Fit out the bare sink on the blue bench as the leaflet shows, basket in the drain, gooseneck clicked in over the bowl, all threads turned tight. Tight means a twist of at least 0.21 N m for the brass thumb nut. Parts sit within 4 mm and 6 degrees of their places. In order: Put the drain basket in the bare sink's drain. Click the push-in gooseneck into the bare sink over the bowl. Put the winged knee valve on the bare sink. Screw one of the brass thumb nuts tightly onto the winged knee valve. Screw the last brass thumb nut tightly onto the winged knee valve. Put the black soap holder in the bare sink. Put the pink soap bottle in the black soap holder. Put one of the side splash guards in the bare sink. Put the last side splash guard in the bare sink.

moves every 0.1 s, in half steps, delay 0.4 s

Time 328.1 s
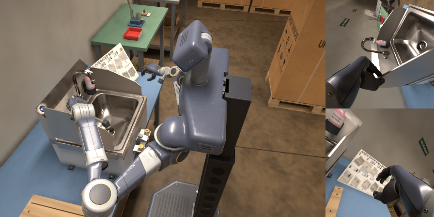C544 R477732565452582531431443544030t515524624i524569625m507569625r490540566l479539559e538745477 L408688432439578514495514401000t515462624i517451625m507455563r490457556l478458551e460662327

L510502503
L510504503499502502500
L506506501
L504506500
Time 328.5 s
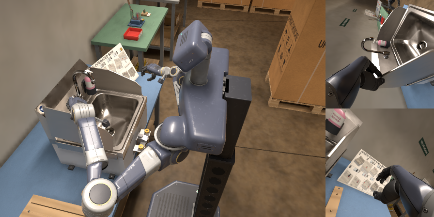C544 R477732565452582531431443544030t515524624i524569625m507569625r490540566l479539559e538745477 L408688432439578514495514401000t515462624i517451625m507455563r490457556l478458551e460662327

L504506500
L504508502
L504508502
L506508501t512459476e499500502
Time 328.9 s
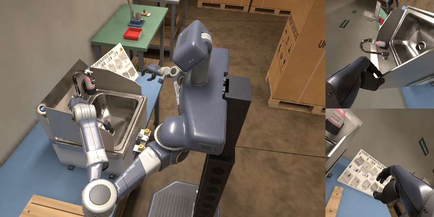C544 R477732565452582531431443544030t515524624i524569625m507569625r490540566l479539559e538745477 L409689433439578515494513401000t515462624i517451625m507455563r490457556l478458551e460663327

L504508500e499500502
L504510500e499504502
Re500500500 L504510500e500506500
Le500502500
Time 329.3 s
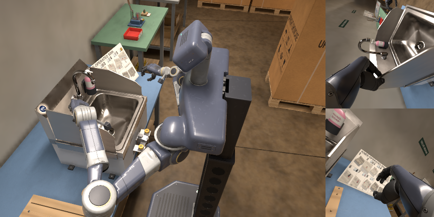C544 R477732565452582531431443544030t515524624i524569625m507569625r490540566l479539559e538745477 L409692433439578515494513401000t515462624i517451625m507455563r490457556l478458551e460664327

Re503496499
hold
hold
L504490497
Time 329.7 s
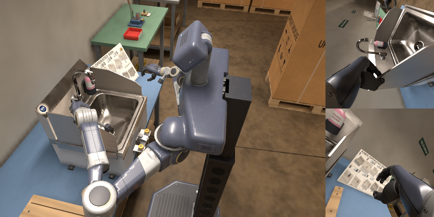C544 R477732565452582531431443544030t515524624i524569625m507569625r490540566l479539559e538745477 L409694433439578515494514401000t515462624i517451625m507455563r490457556l478458551e460665327

L504480497
L502470496
L504466497
L504468497
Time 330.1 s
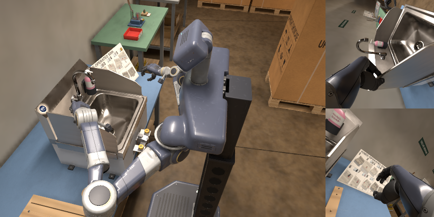C544 R477732565452582531431443544030t515524624i524569625m507569625r490540566l479539559e538744477 L409694433439578515494514401000t515461624i517451625m507455563r490457556l478458551e460664326

L504472497
L503482499
hold
hold
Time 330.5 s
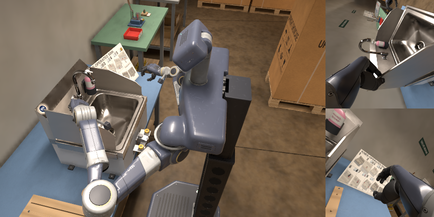C544 R477732565452582531431443544030t515524624i524569625m507569625r490540566l479539559e538744477 L409690432439578514494513401000t516461624i517451625m507455563r490457556l478458551e461662326

hold
L502498496500506500500
L498500495500510500500
L496502494500512500500
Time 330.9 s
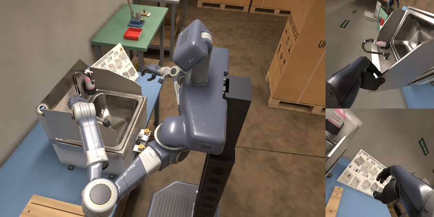C544 R477732565452582531431443544030t515524624i524569625m507569625r490540566l479539559e538744477 L409686432439578514494513401000t517462624i517451625m507455563r490457556l478458551e461661327

L496502494497512501500
L496500494497510501500e496514503
L500500496500510500500t509460476i508533480
hold
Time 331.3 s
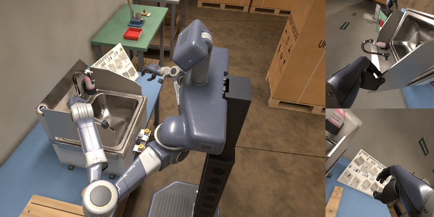C544 R477732565452582531431443544030t515524624i524569625m507569625r490540566l479539559e538744477 L408687432439578517490513401000t517462624i517451625m507455563r490457556l478458551e461664326

hold
hold
L507494499
L512494499497502501500e500492500
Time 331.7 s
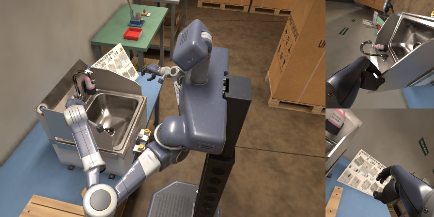C544 R477732565452582531431443544030t515524624i524569625m507569625r490540566l479539559e539744477 L407688431441578521481512403000t517462624i517451625m507455563r490457556l478458551e460668326

Re497502501 L512498499e501490498
L511502501e500498500
Re495504502 L508504502e500502500
L504504500e499502502
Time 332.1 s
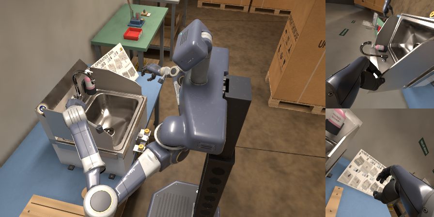C544 R477732565452582531431443544030t515524624i524569625m507569625r490540566l479539559e539744477 L407688431441578522481512403000t517462624i517451625m507455563r490457556l478458551e460668326

L504508500e500506500
L504508500e499504502
L504508500e497508501
L504508500e500506500
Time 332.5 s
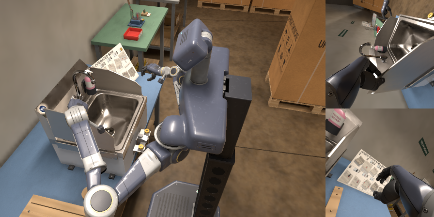C544 R477732565452582531431443544030t515524624i524569625m507569625r490540566l479539559e539744476 L409689431441578521480511403000t517461624i517451625m507455563r490457556l478458551e461667326

L504510500500502500500e500504500
L504510500
hold
hold
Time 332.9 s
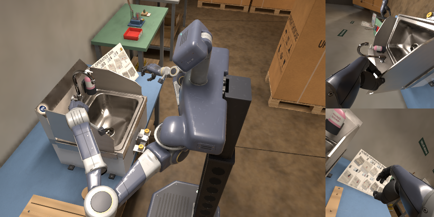C544 R477732565452582531431443544030t515524624i524569625m507569625r490540566l479539559e538744477 L409691431441578521480511403000t517462624i517451625m507455563r490457556l478458551e461669326

hold
L509500500t508460476
L512502497
L513502495
